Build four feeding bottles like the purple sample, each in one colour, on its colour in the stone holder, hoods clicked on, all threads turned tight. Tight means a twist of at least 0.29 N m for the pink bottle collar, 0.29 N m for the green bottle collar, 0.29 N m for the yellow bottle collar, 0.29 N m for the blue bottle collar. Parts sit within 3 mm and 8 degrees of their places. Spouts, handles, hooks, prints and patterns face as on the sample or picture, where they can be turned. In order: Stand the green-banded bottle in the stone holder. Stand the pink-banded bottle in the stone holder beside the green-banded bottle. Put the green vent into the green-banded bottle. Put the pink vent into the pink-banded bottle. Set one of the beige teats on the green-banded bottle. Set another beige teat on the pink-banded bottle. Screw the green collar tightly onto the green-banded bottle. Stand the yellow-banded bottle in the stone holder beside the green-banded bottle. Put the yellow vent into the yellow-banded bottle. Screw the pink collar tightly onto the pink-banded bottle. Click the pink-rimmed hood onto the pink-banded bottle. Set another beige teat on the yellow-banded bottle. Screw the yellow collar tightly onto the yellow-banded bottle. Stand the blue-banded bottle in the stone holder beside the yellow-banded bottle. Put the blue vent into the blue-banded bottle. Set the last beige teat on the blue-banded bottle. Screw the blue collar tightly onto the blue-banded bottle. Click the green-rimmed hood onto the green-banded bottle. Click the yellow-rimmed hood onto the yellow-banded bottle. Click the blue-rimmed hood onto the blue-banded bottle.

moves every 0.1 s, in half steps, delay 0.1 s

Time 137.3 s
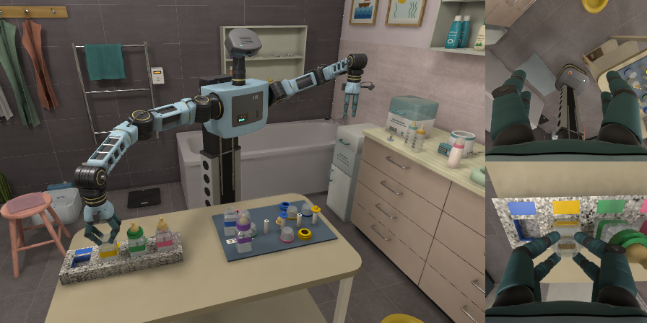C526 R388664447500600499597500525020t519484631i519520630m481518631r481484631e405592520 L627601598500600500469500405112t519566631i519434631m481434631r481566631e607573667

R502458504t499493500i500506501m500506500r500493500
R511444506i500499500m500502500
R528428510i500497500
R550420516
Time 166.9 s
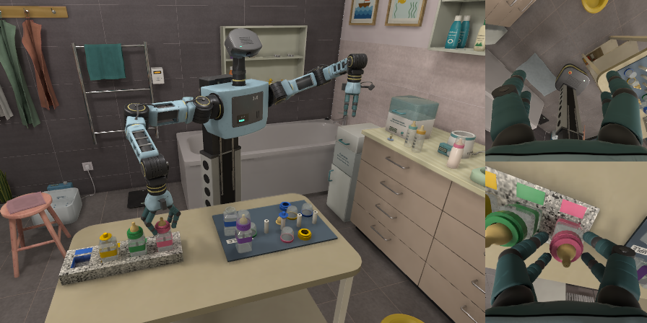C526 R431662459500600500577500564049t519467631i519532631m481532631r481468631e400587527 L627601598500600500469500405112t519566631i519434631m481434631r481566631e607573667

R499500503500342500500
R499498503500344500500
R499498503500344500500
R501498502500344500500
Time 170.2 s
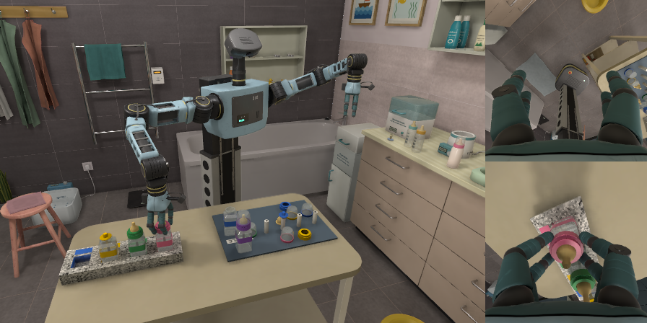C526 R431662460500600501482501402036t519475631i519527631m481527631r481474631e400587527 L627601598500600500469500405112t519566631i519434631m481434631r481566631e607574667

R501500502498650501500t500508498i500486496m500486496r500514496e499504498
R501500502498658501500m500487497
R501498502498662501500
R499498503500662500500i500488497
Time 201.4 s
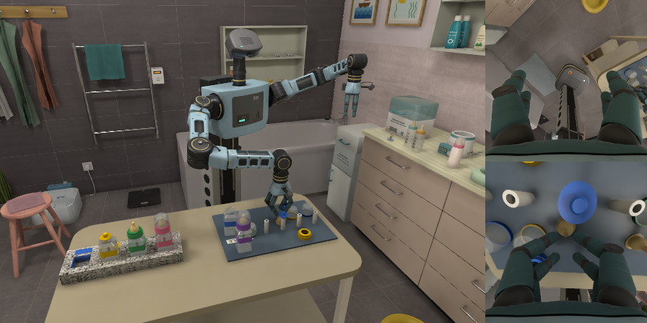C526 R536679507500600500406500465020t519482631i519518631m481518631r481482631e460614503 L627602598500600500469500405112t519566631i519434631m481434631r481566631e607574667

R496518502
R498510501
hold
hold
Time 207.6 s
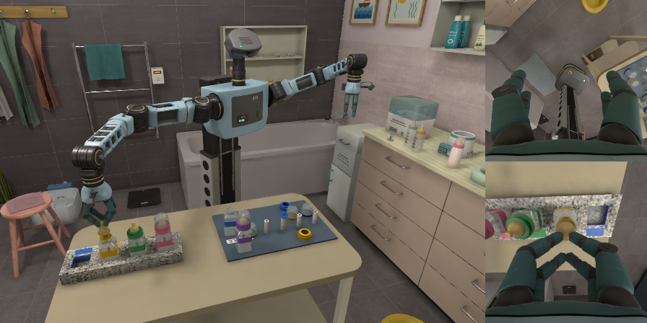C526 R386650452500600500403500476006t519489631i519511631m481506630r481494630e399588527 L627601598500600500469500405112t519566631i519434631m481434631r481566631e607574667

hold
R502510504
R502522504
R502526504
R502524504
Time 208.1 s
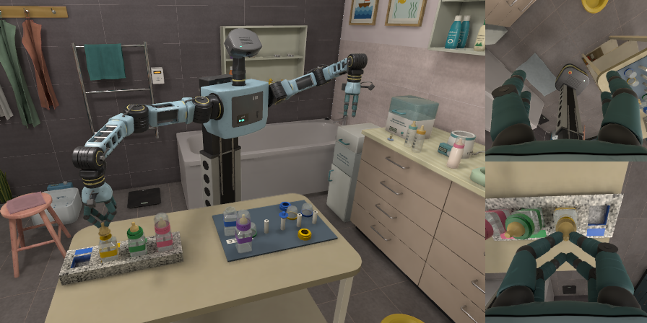C526 R387651452500600500403500476006t519489631i519511631m481506630r481494630e399588527 L627601598500600500469500405112t519566631i519434631m481434631r481566631e607574667

hold
R499508503
hold
hold
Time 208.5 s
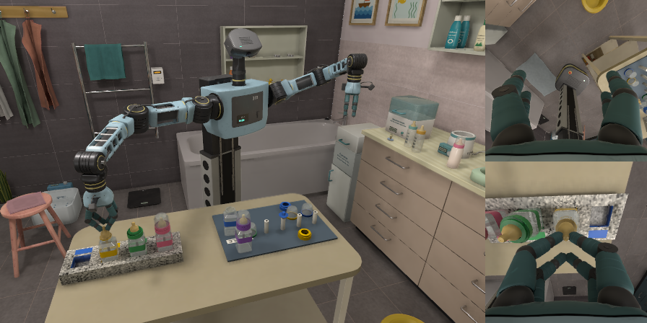C526 R387654452500600500403500476006t519489631i519511631m481506630r481494630e400588527 L627601598500600500469500405112t519566631i519434631m481434631r481566631e607574667

hold
R501498502t500505498i500492497m500494497r500506497
R501496502t500502499i500497499m500498499r500502499
R502492504t500499500i500501500m500501500r500499500
R502490504t500497500i500503500m500503500r500497500
R502482504t500495500i500505500m500505500r500495500
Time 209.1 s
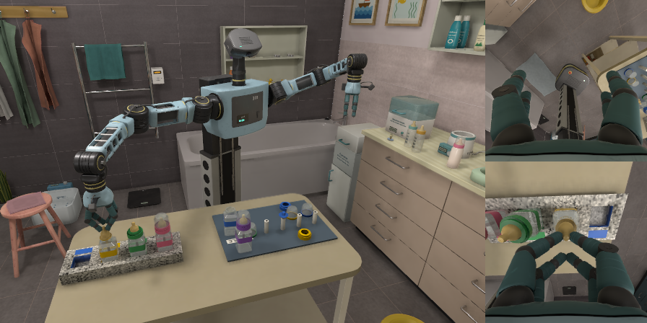C526 R387654452500600500403500476009t519488631i519513631m481507631r481493631e400588527 L627601598500600500469500405112t519566631i519434631m481434631r481566631e607574667

R503474503t500483500i500517500m500518501r500482501
R513464505t500481500i500518500m500523501r500477501
R525456507t500486500r500481500
R550450511
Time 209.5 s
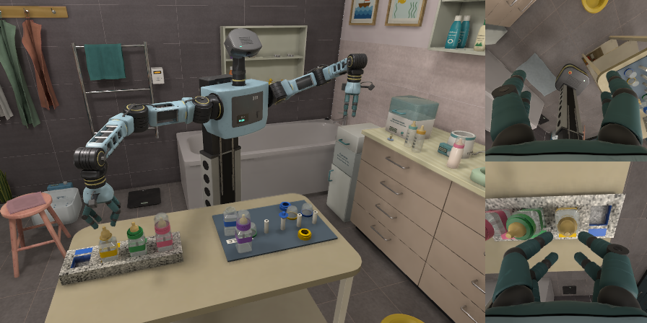C526 R388650453500600500403500476041t519471631i519527631m481525632r481475632e399588528 L627601598500600500469500405112t519566631i519434631m481434631r481566631e607574667

R576450516
R604458521r500498500e488494518
R629470524i500501500e493500509
R651484528m500501500r500499500e497506503
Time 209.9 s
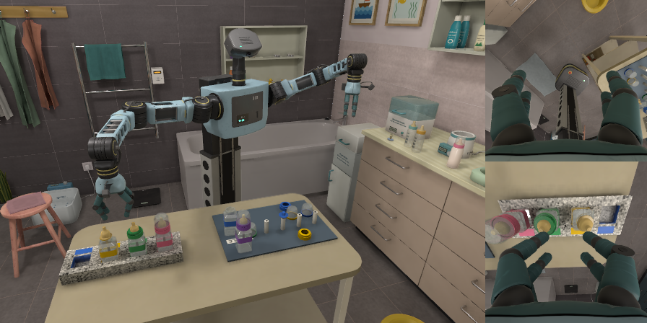C526 R400643455499600500403499476048t519468631i519532631m481532631r481468631e397586531 L627601598500600500469500405112t519566631i519434631m481434631r481566631e607573667

R663494531
R670500533
R673504534
R674506533
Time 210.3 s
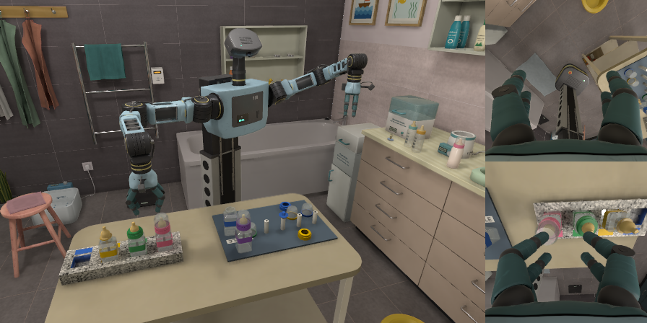C526 R425642458499600500403499476048t519468631i519532631m481532631r481468631e397586531 L627601598500600500469500405112t519566631i519434631m481434631r481566631e607573667

R674506533
R674506533
R674506533
R674506533
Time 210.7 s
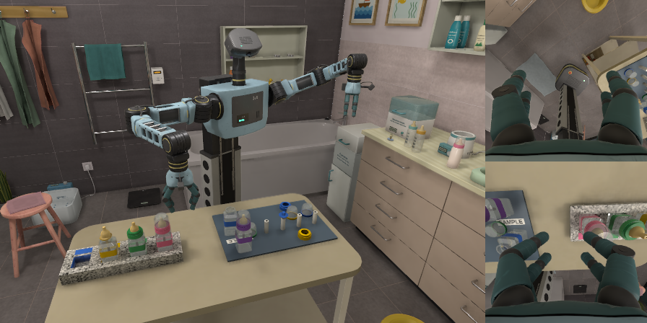C526 R452643463499600500403499476048t519468631i519532631m481532631r481468631e403589523 L627601598500600500469500405112t519566631i519434631m481434631r481566631e607573667

R674506533
R674506533
R672504532
R672504532e616528440
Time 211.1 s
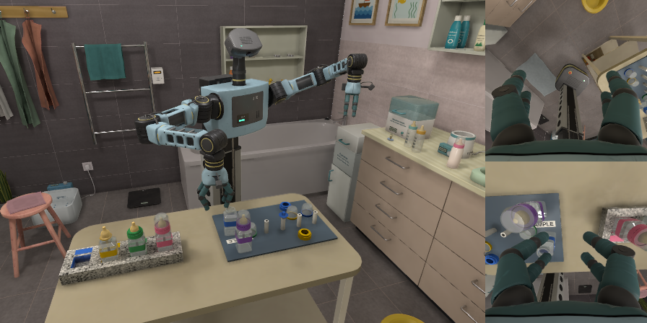C526 R480644467499600500403499476049t519468631i519532631m481532631r481468631e415594512 L627601598500600500469500405112t519566631i519434631m481434631r481566631e607573667

R672504532e627522446
R673504534e639518454
R673506534e644512465
R672506532e651508478
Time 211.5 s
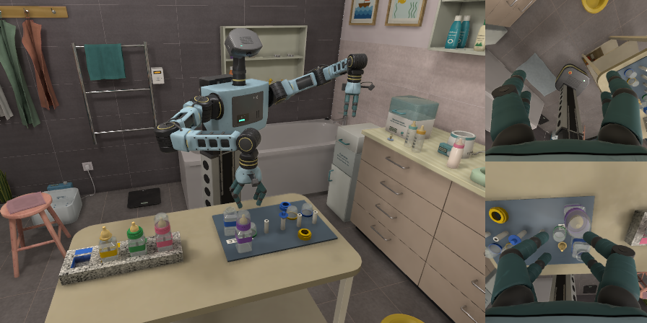C526 R507645472499600501403499476049t519468631i519532631m481532631r481468631e435598502 L627602598500600500469500405112t519566631i519434631m481434631r481566631e607573667

R672508532e655506491
R669518531e659512507
R663538531e655512522
R646568527e645522535
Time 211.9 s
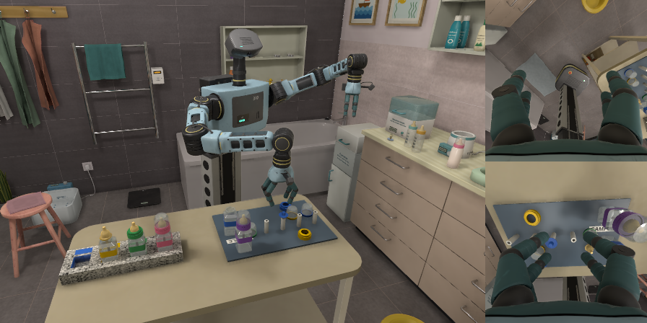C526 R535647476499600501403499476049t519468631i519532631m481532631r481468631e459599500 L627602598500600500469500405112t519566631i519434631m481434631r481566631e607574667

R625598523
R591622516
R563632510
R535624505
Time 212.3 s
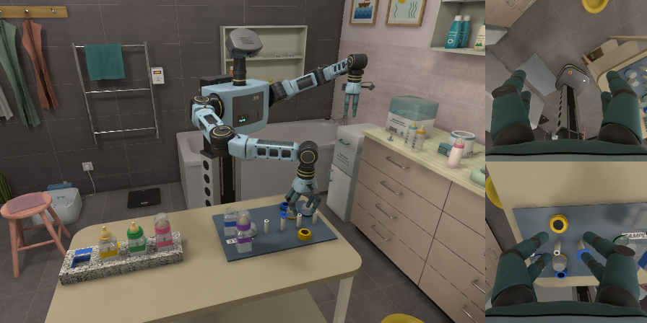C526 R555662480499600501403499476049t519468631i519532631m481532631r481468631e481603505 L627602598500600500469500405112t519566631i519434631m481434631r481566631e607574667

R516608502
R504584500
R497560499
R497534499
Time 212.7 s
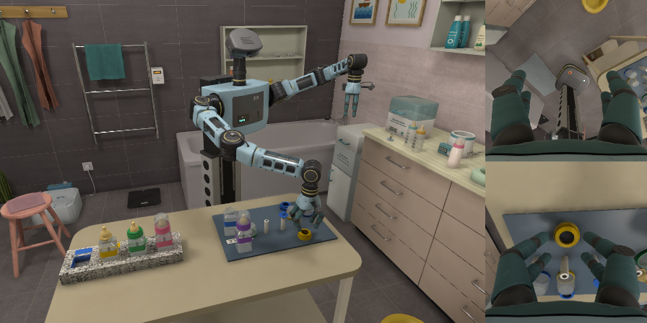C526 R558679481499600501403499476049t519468631i519532631m481532631r481468631e489610511 L627602598500600500469500405112t519566631i519434631m481434631r481566631e607574667

hold
R496506500
R496502500499500498500
hold
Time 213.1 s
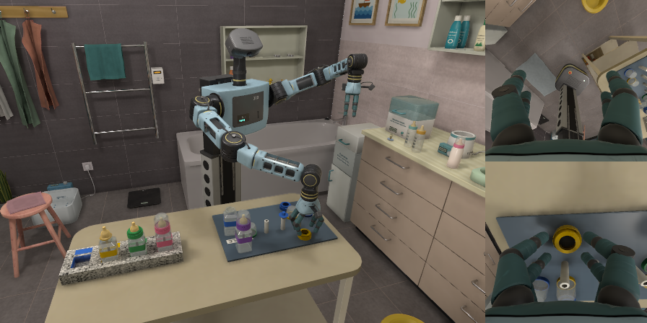C526 R558682481500600500403500476049t519468631i519532631m481532631r481468631e490612512 L627602598500600500469500405112t519566631i519434631m481434631r481566631e607574667

hold
hold
R496506500
R494514500
R494524500
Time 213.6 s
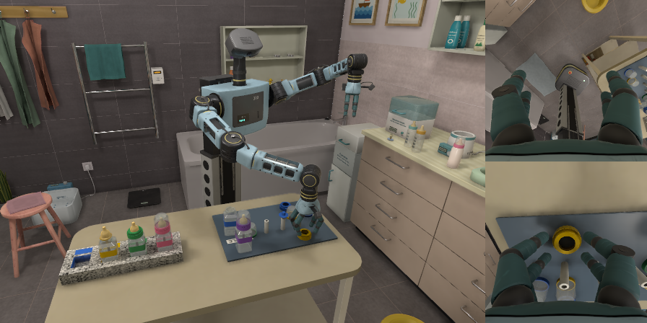C526 R558682480500600500403500476049t519468631i519532631m481532631r481468631e490612512 L627602598500600500469500405112t519566631i519434631m481434631r481566631e607574667

R496528500
R496526500
R496520500
R496512502
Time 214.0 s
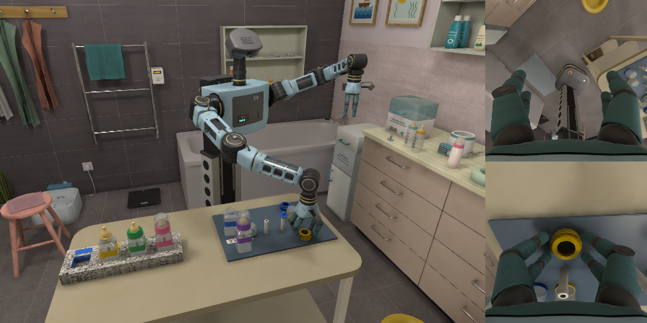C526 R558686480500600500403500476049t519468631i519532631m481532631r481468631e491613514 L627602598500600500469500405112t519566631i519434631m481434631r481566631e607574667

hold
hold
hold
Rt500505500i500495500m500495500r500505500
hold
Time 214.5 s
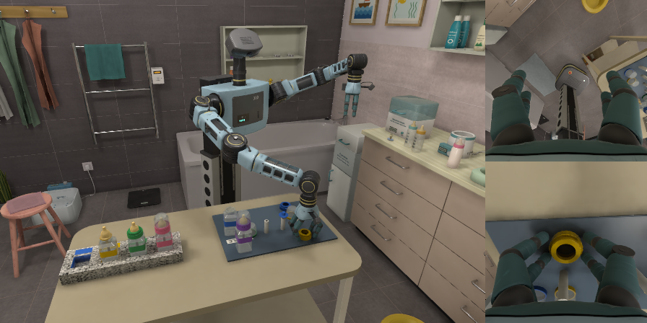C526 R558688480500600500403500476049t519468631i519532631m481532631r481468631e491614514 L627602598500600500469500405112t519566631i519434631m481434631r481566631e607574667

Rt500505500i500495500r500505500
Rt500505500i500495500m500494500r500505500
Rt500505500i500495500r500505500
Rt500505500i500495500m500494500r500505500
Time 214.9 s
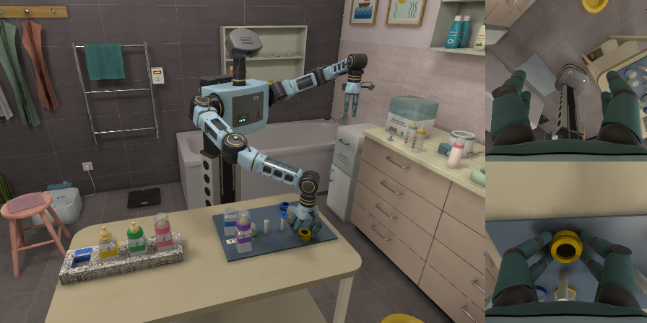C526 R558688480500600500403500476038t519473631i519527631m481530632r481473631e491614514 L627602598500600500469500405112t519566631i519434631m481434631r481566631e607574667

Rt500501500i500500499m500494500r500499500
Rm500494500r500499500
Rm500493500
Rm500493499
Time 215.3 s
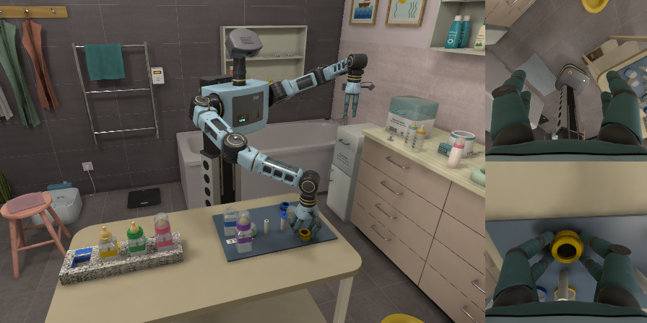C526 R558688480500600500403500476037t519475632i519527631m481527632r481473631e491614514 L627602598500600500469500405112t519566631i519434631m481434631r481566631e607574667

Rt500504499i500495500m500494498r500506499
Rt500508498i500490499m500489497r500511498
Rt500511497i500486497m500485495r500515496
hold
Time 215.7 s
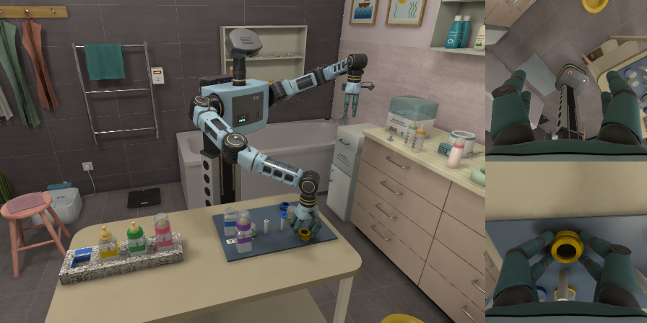C526 R558688480500600500403500476034t519476631i519526631m481525631r481475631e492614514 L627602598500600500469500405112t519566631i519434631m481434631r481566631e607574667

R496496502
R496488502
R496472500
R496454500
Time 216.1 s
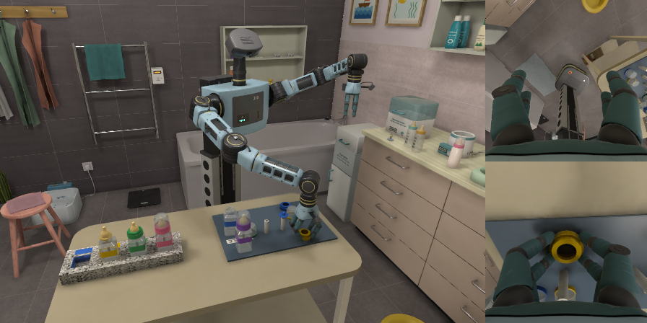C526 R558688480500600500403500476033t519477631i519526631m481524631r481476631e491614514 L627602598500600500469500405112t519566631i519434631m481434631r481566631e607574667

R491430499
R487408499500498500500
R477382497
R461362495500494500500
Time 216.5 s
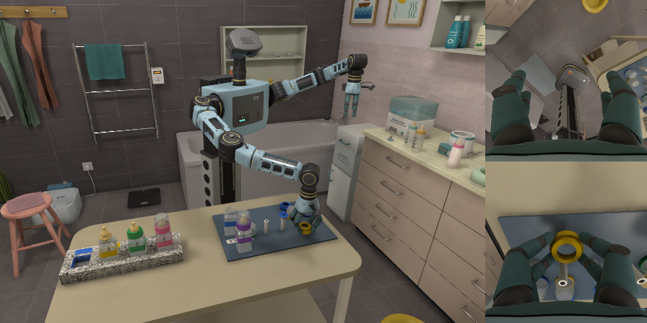C526 R557678480500600500403500476033t519477631i519526631m481524631r481476631e487610510 L627602598500600500469500405112t519566631i519434631m481434631r481566631e607574667

R437354490500492500500
R411360483500488500500
R382384478503486501500
R357416474503482501500
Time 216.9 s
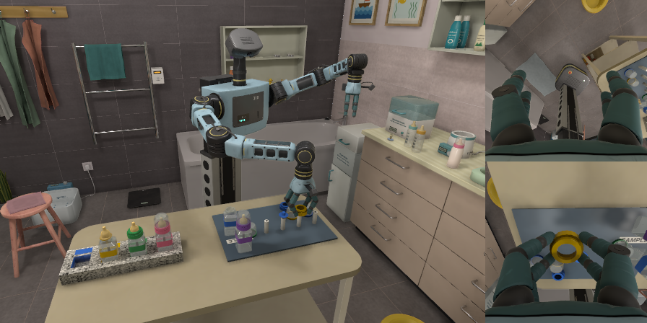C526 R550657479501600499404500472033t519477631i519526631m481524631r481476631e476602503 L627602598500600500469500405112t519566631i519434631m481434631r481566631e607574667

R340448470503480501500
R330470467501478502500
R326484467501478502500
R323490466501478502500
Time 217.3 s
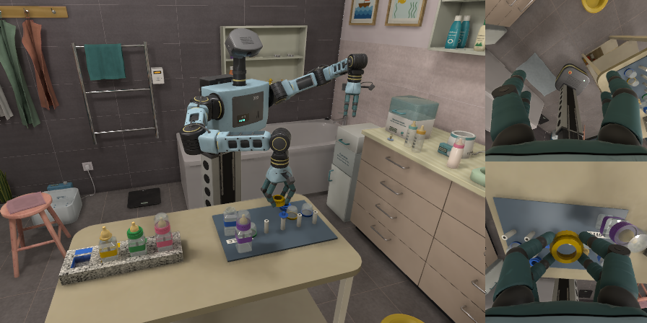C526 R527646474501600499407501462033t519477631i519526631m481524631r481476631e454599499 L627602598500600500469500405112t519566631i519434631m481434631r481566631e607574667

R324494468503478501500
R324494468503476503500
R324494468502476504500
R324494468501478502500
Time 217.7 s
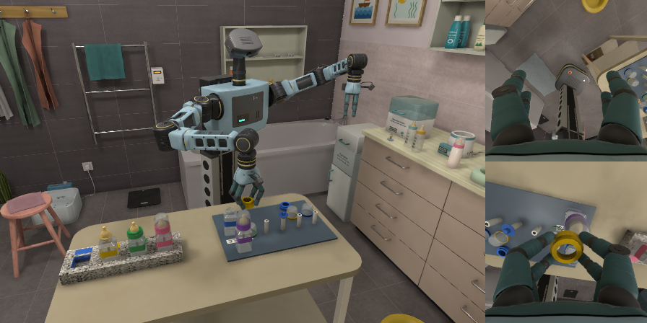C526 R500645469501600499413501452033t519477631i519526631m481524631r481476631e431597504 L627601598500600500469500405112t519566631i519434631m481434631r481566631e607574667

R324494468501478502500
R326494467501478502500
R326492467501478502500
R326492467501478502500
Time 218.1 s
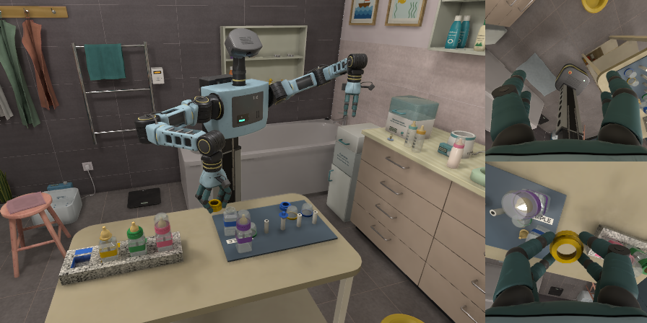C526 R472644464501600500419501441033t519477631i519526631m481524631r481476631e413593513 L627601598500600500469500405112t519566631i519434631m481434631r481566631e607574667

R326492467500478500500
R326492469500478500500
R326494469498476501500
R328492468499476503500
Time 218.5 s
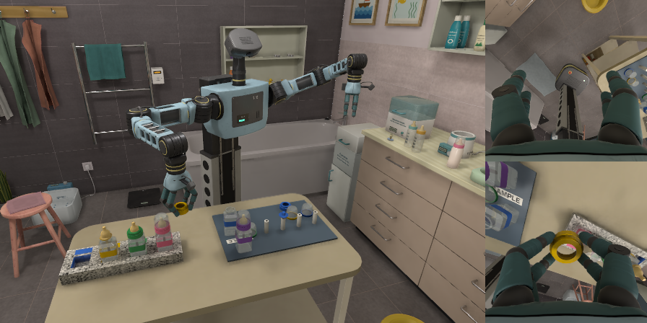C526 R445643458501600500427501432033t519477631i519526631m481524631r481476631e403589523 L627601598500600500469500405112t519566631i519434631m481434631r481566631e607574667

R328494468499476503500
R328494468499478503500e491500510
R333498470499478503500t499508498i500486496m500487497e499508498
R341502472498480501500
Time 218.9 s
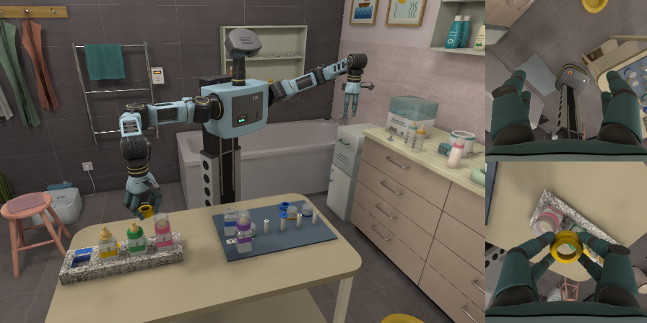C526 R418642453501600500436501423033t519477631i519526631m481524631r481476631e400587527 L627601598500600500469500405112t519566631i519434631m481434631r481566631e607573667

R360512476499482503500
R383522480499484503500
R416530486499488503500
R447532492
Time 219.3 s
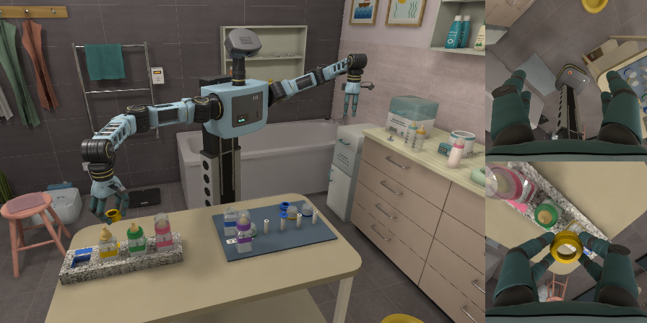C526 R394644449501600500444501417033t519477631i519526631m481525631r481476631e401589525 L627601598500600500469500405112t519566631i519434631m481434631r481566631e607573667

R472526496
hold
R496506502
hold
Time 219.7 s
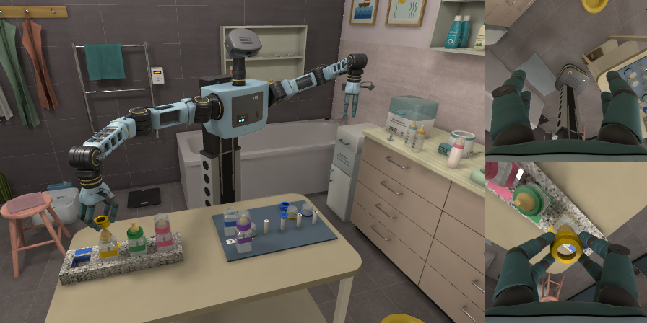C526 R387648447501600500447500415033t519477631i519526631m481525631r481476631e403590522 L627601598500600500469500405112t519566631i519434631m481434631r481566631e607573667

hold
hold
R503502503500484500500
R506506504500472500500
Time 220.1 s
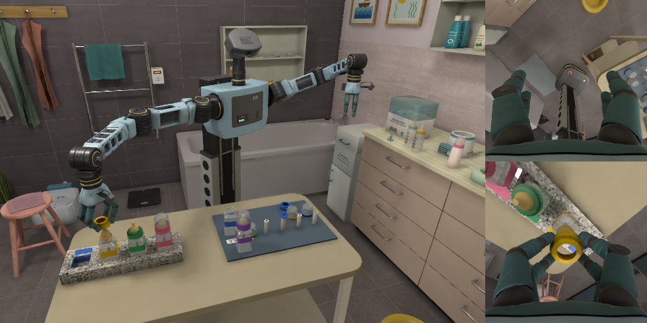C526 R387649447500600500447500415033t519477631i519526631m481525631r481476631e403590522 L627601598500600500469500405112t519566631i519434631m481434631r481566631e607573667

R506514504500472500500
R504524505
R502538504
R500548504
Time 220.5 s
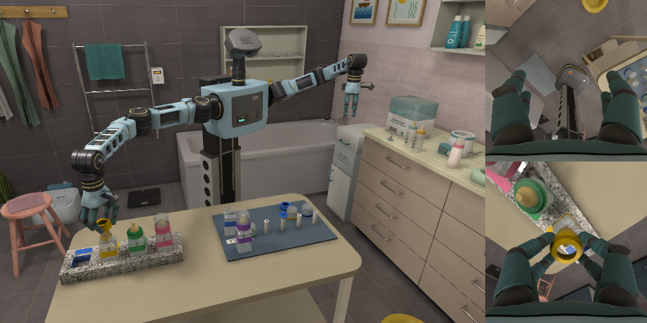C526 R388652448500600500459500409033t519477631i519526631m481525631r481476631e403590522 L627601598500600500469500405112t519566631i519434631m481434631r481566631e607573667

R499550503
R499544503
R499532503
R499522503500502500500
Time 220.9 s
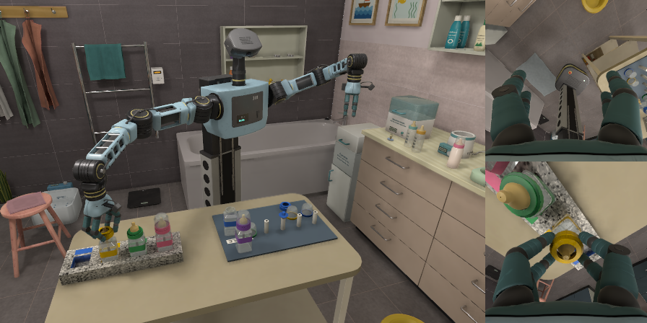C526 R388659448500600500459500409033t519477631i519526631m481525631r481476631e404591521 L627601598500600500469500405112t519566631i519434631m481434631r481566631e607573667

R502512504500514500500
R501508502500532500500
R500508500500560500500
R499508498500586500500
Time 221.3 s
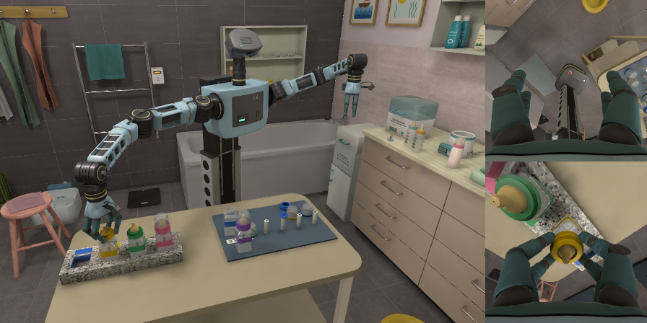C526 R388660448500600500451500413032t519477631i519526631m481525631r481476631e405592521 L627602599500600500469500405112t519566631i519434631m481434631r481566631e607573667

R499508498498614501500
R499508498499636503500
R499510498501650502500
R499510498500656500500
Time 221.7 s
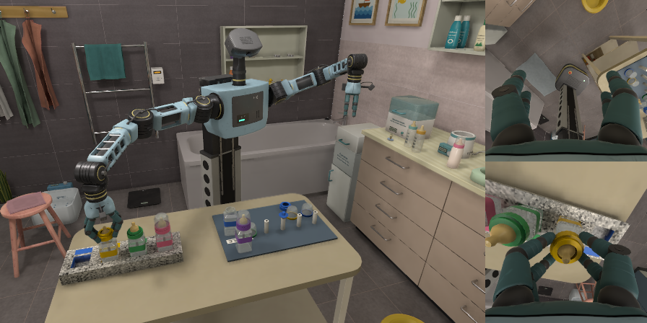C526 R388660448500600500410500457032t519477631i519526631m481525631r481476631e405591521 L627602599500600500469500405112t519566631i519434631m481434631r481566631e607573667

R499510498500660500500
R497510499501660502500
R497510499501660502500
R497510499501660502500
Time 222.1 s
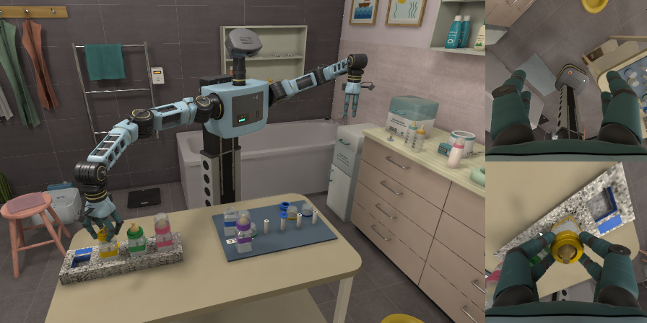C526 R388660448501600500408501540032t519478631i519526631m481525631r481477631e405592521 L627602599500600500469500405112t519566631i519434631m481434631r481566631e607573667

R497510499501660502500
R497510499501660502500
R497512499500660500500
R497512499500660500500
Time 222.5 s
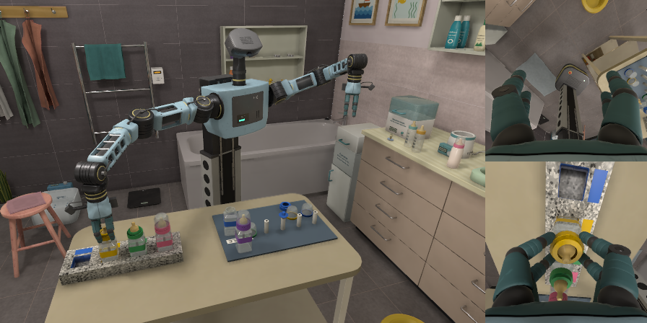C526 R388661448500600500471500596033t519477631i519526631m481525631r481476631e405591521 L627602599500600500469500405112t519566631i519434631m481434631r481566631e607573667

R498506501500658500500
R499504503500658500500
R499504503500658500500
R498506501500660500500
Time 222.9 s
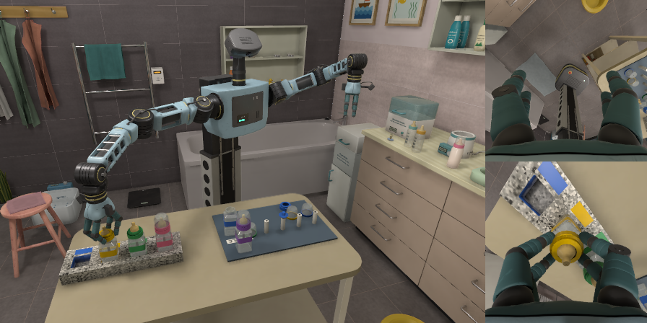C526 R388661447500600500553501585033t519477631i519526631m481525631r481476631e405591520 L627602598500600500469500405112t519566631i519434631m481434631r481566631e607573667

R499506503502660499500
R499506503500660500500
R499506503500658500500
R499506503500658500500
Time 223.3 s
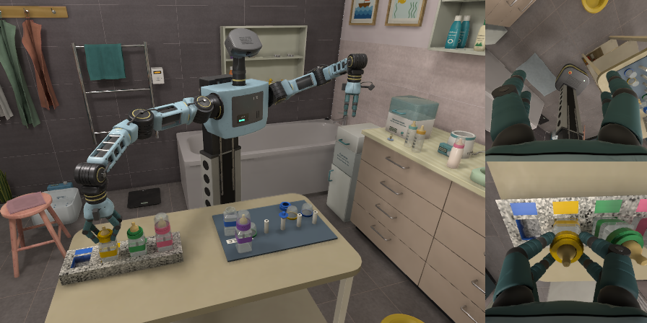C526 R388662448500600500599500514033t519477631i519526631m481524631r481476631e405591520 L627601598500600500469500405112t519566631i519434631m481434631r481566631e607573667

R501506502500658500500
R501506502500658500500
R501506502500650500500
R501504502499636498500
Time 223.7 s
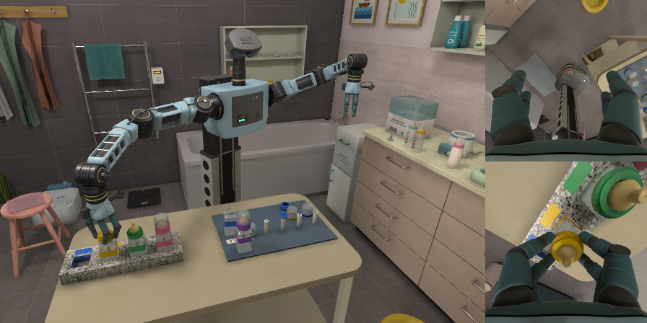C526 R388662448500600500576500435033t519477631i519526631m481525631r481476631e405591520 L627601598500600500469500405112t519566631i519434631m481434631r481566631e607573667

R501504502499612498500
R501504502500586500500
R501504502500554500500
hold
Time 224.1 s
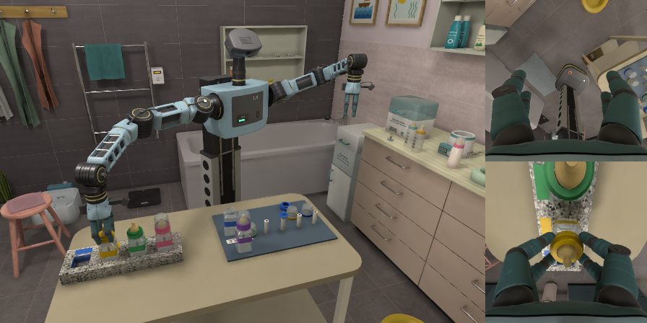C526 R388662448500600500525500403033t519477631i519526631m481525631r481476631e405591521 L627601598500600500469500405112t519566631i519434631m481434631r481566631e607573667

hold
hold
hold
hold
R501504502502498499500t500504499i500493498m500493498r500506499
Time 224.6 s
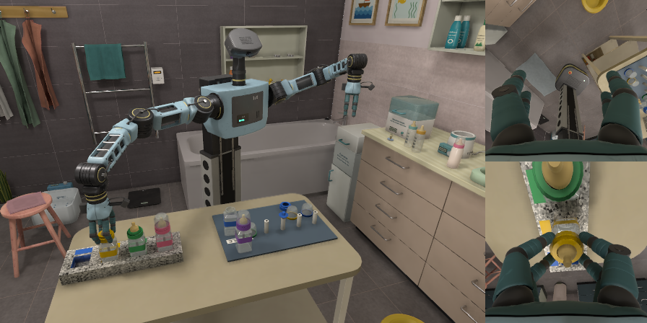C526 R388662448500600500518500402033t519477631i519526631m481525631r481476631e405591521 L627601598500600500469500405112t519566631i519434631m481434631r481566631e607573667

R501502502502494499500t500501500i500501500m500501500r500501500
R500500500500484500500t500498500i500502500m500502500r500498500
R500500500500470500500t500496500i500504500m500504500r500496500
R500498500500444500500t500491500i500507500m500507500r500492500
R500496500500418500500t500491500i500507500m500508500r500491500
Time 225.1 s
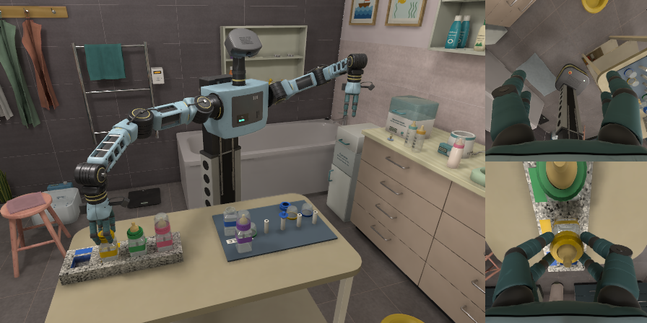C526 R388662448500600500524500403038t519475631i519528631m481527631r481474631e405591521 L627601598500600500469500405112t519566631i519434631m481434631r481566631e607573667

R501496502500388500500t500495500i500502500m500504500r500495500
R499496503500366500500
R500496504500352500500
R499498503500346500500
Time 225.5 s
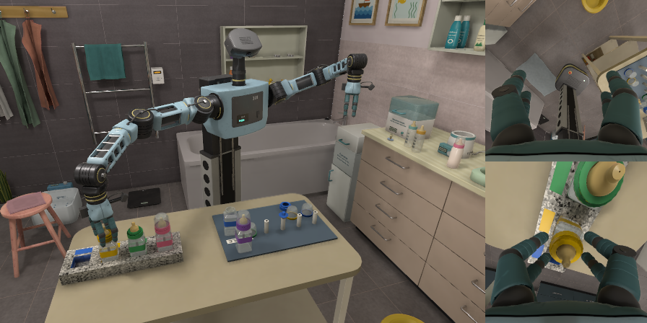C526 R388662447500600500570500428050t519467631i519533631m481533631r481467631e405591520 L627601598500600500469500405112t519566631i519434631m481434631r481566631e607573667

R501498502500344500500
R501498502500344500500
R501498502500344500500
R500498504500344500500
